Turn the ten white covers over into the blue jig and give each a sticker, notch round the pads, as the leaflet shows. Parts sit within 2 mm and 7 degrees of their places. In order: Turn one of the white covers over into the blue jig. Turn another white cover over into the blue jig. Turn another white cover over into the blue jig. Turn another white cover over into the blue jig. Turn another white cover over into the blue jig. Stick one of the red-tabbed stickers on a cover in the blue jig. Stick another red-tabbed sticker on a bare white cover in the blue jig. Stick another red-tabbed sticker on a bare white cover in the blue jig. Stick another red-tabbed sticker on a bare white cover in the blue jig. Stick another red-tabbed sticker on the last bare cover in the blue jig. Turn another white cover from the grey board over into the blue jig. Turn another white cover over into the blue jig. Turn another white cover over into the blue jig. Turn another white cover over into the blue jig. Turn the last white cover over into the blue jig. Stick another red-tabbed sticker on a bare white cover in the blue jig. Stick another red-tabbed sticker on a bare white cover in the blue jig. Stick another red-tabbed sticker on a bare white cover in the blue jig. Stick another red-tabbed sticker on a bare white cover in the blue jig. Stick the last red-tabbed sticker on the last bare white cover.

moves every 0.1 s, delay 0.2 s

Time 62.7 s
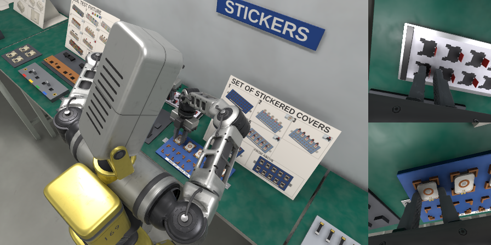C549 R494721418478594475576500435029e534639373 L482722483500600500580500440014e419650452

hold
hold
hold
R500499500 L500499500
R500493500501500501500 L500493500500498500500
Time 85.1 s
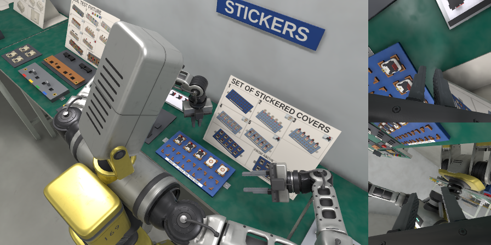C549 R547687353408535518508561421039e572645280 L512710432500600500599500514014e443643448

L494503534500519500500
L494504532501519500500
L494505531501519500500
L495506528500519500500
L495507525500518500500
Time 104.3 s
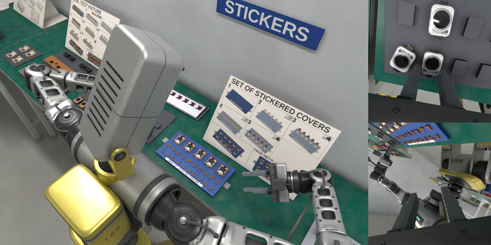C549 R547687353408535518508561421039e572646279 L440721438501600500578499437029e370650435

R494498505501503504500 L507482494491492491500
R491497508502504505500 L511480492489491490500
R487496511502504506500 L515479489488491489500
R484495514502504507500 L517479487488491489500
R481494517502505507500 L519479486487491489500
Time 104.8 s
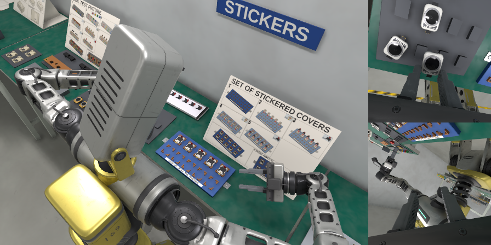C549 R544686356407527525498564423039e572647278 L444711435517597485584478450029e364650430

R480494518502505507500 L521479485486491490500
R480494518502504507500 L522480484486491491500
R480494518502504507500 L523480483485492491500
R480494518502504507500e504501510 L523480482485492490500
R479494518502503506500e505499511 L523480481485492491500
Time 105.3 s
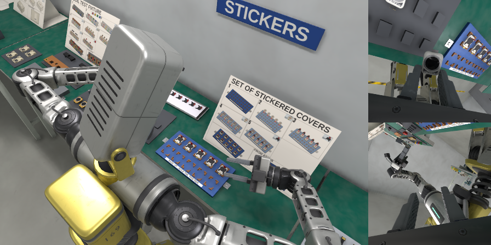C549 R533683365406513533483565426039e573649281 L455700426539586467584452474029e363649429

R479495518502503506500e504501512 L524481481484493492500
R480495518501503507500 L525481482484494492500
R480494518501503507500 L525481482484494492500
R480494518502503506500 L524482481484494492500
R480494517502503507500e502512512 L524483481483494492500
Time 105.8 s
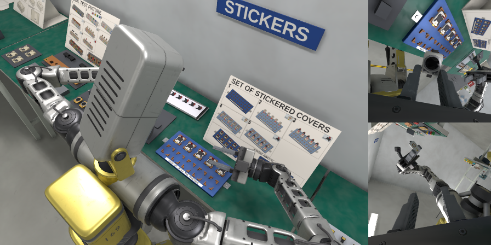C549 R521680375408500538471564429039e575650288 L469689416557566451576435502029e366649431

R480495517502503507500e502513512 L524484481483495493500
R480495518502503507500e501517515 L523484482483495493500e512498510
R481495518502503507500e500519514 L522485483483496493500e513497510
R482496516501502507500e499520513 L522486483483497493500
R484496514501502506500e498519512 L521488484482497493500
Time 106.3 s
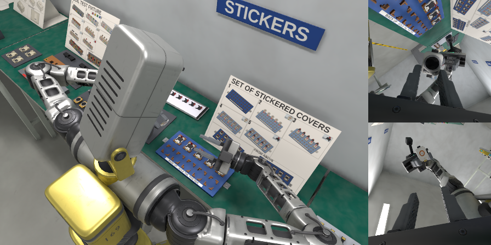C549 R510677385411486543459562434039e576657296 L482679406570539440565431532029e371648436

R486497512502502506500e497520510 L519489485482497493500
R488498510502502505500e496519508 L515491488484498494500
R491498508501501505500e496516507 L512493490485500495500
R493499506501501504500e497512505 L508496493488500496500
R495500504501501503500e497511503 L505499496492499497500
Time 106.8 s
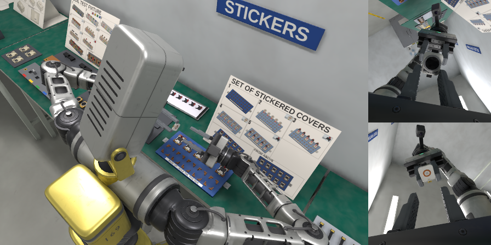C549 R502675392414475545450559437039e575667302 L493673398576510436555438556029e380651442

R497500502e498507501 L502499498496499498500
L501499500498500499500
L500500500
hold
R500500501
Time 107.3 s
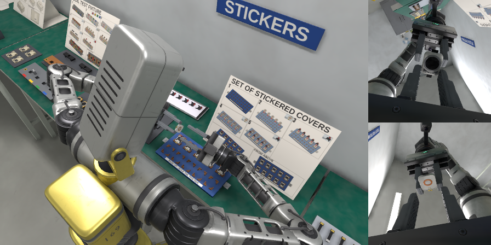C549 R500675394416472546447558438039e573672304 L495673397576500435553442563029e383656444

R496500504500499502500
R491501507500498503500e495514510
R490501508e494516509
R493500507e495512506
R495500504
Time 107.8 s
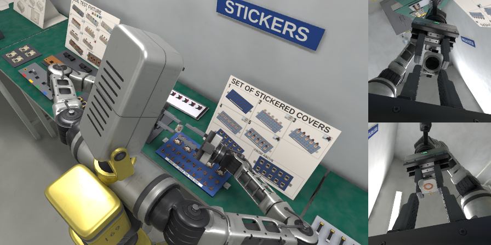C549 R498675396416469544447556437039e572675307 L495673396576500435553442562029e383656444

R497501502
hold
R500500501
R500500501500500500488
hold
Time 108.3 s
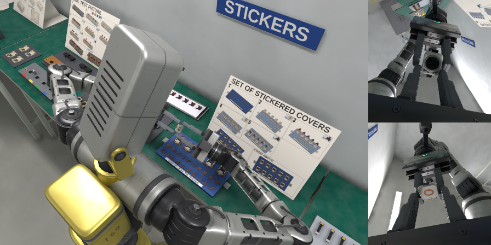C549 R496675398416469544447556437039e571678309 L495673396576500435553442562029e383656444

hold
hold
L500500500500500500507
hold
hold
hold
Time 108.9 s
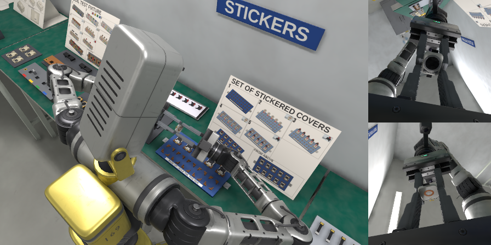C549 R496675398416470544447556437029e571678309 L495673396576500435553442562034e383656444

R501500499 L499500501
R505500495500500498500e500500492 L494500505502500501500
R509500491499500495500e501497487 L490501510505500502500
R510501490498499490500 L489502512509501503500
R510503491497498486500 L490504515513501505500
R510506490496498483500 L490506519516501506500
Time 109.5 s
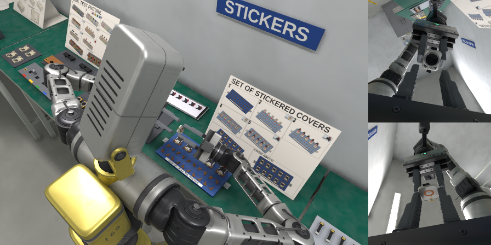C549 R498675396415473544449558437029e571678305 L492673399576503435554441560036e381654442

R511508489496498482500 L490508522517501507500
R512509489496497482500 L490510525518502507500
R512510489495496482500 L490511527518503507500
R512511488495495482500 L489513528517504508500
R511512488496495482500 L489514529517504508500
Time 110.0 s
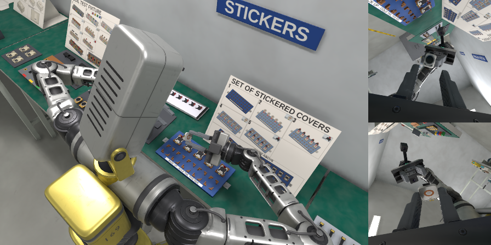C549 R504679390409504542471566431029e575663300 L486676410573531439562432540036e375649439

R512514488496494482500 L490514530517504507500
R512515488495493482500 L490514530516505507500
R512515488495493483500e502481502 L490515531516505508500
R511515488495493483500 L491516531516506508500e508493505
R511516489495493483500 L491517530516506509500e510491506
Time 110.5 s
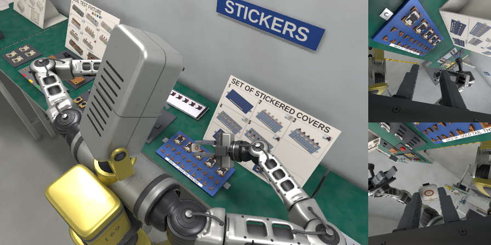C549 R511686383413538530501564424029e576653298 L480684426562559448574434513036e376646440

R511517489494492484500 L490517530516506509500
R511517489494491484500 L490518530515507509500
R510517489494491484500 L491518530515507509500
R510518490493491485500 L492519529514508510500
R510519490493490485500 L492519528514508510500
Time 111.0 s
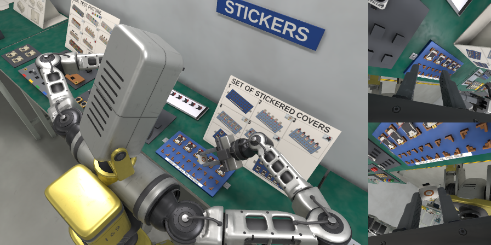C549 R517695377426566513532551420029e577645302 L475693443545581462583447485036e381643443

R510520491493490485500 L492520526514508510500
R508520491492490486500 L493520525514508511500
R508520492492490486500 L494520523513508511500e519495507
R507521493492490487500 L494520520512508511500e518494506
R505520494492490488500 L496518515511508510500
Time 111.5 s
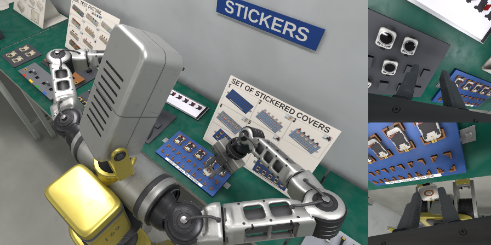C549 R522706371447584491558528423029e576641312 L470704458523595481587471460036e390642447

R503518496492491490500 L497517510510507509500
R502515498494493492500 L498514506508506508500
R501511499496495494500 L499510503505504506500
L500505501503502503500
R500501500499499499500
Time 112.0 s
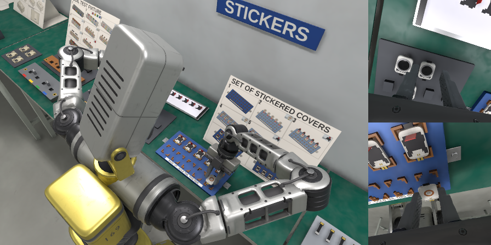C549 R525716369469590471574503433029e574640326 L468714466503600498583497445036e399640450

hold
hold
R500505500 L500506500
R500509500 L501512500
R500509500 L501513500
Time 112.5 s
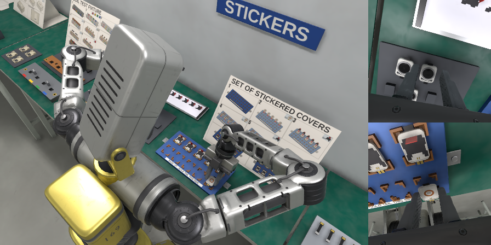C549 R525717369473591468576500435029e573640328 L468715466500600500582500443036e400640450

R500506500 L500510500
R500504500 L500507499
R500503500 L500505499
R500502500 L500503500
R500502500
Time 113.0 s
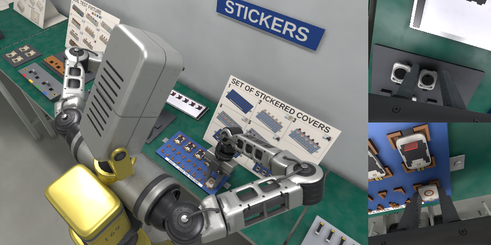C549 R525721369473591468576500434029e573642329 L468721466500600500582500443036e402642450

hold
R500502500500500500507 L500500500500500500491
hold
hold
hold
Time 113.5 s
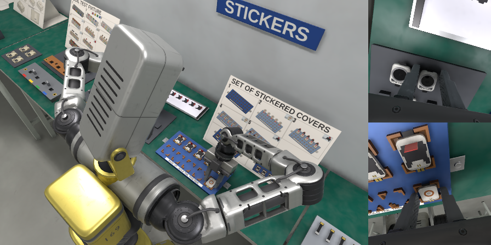C549 R525721369473591468576500434036e573642329 L468722466500600500582500443029e402643450

R500499500501500501500 L500499500
R500493500502501502500 L501493500498499498500
R499487500503503503500e503493488 L501486499496498496500
R498484502505506506500e504493482 L501483495494495493500
R497483503507509509503 L503483491491493491500
R496482504509510511500 L506482486489492490500
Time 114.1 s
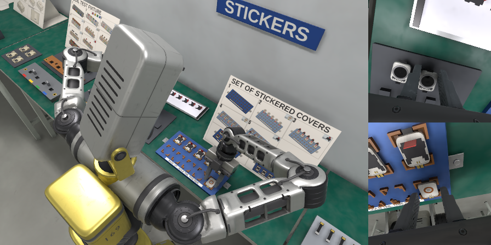C549 R525719369469591471574504433036e574641326 L468719466503600498583496445029e400642450

R495481506509510513500 L508481482488491489500
R494481507508510514500 L509481478487491489500
R493481508508511514500 L509482476487492489500
R492481508507510514500 L510482475487492490500
R491480508507510514500 L511482473486492490500e489500495
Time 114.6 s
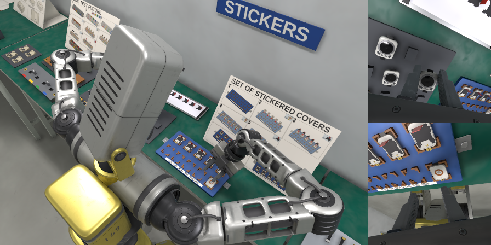C549 R522708372447584492557529423039e576642311 L472708457524595480587470462029e391643447

R491480510507510515500 L512483472485492490500
R491481510507509515500 L512483471485493491500
R491482510506508515500 L512483471485493491500
R490481510506508516500 L512484470485493491500
R490482511506508517500 L512484470485494492500
